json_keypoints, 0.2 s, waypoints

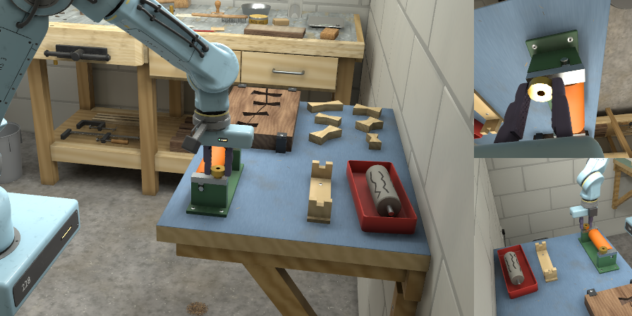R 499 121 89, 0 0 -100, -100 -1 0, 27. Camera 683 -867 571, -12 90 -42, 99 15 3
{"arm": {"points": [498.7, 120.6, 208.6, 522.2, 121.4, 88.7, 475.4, 120.7, 88.6]}}

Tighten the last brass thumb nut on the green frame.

{"arm": {"points": [500.9, 126.9, 207.6, 510.2, 123.0, 87.7, 492.2, 131.7, 87.6]}}
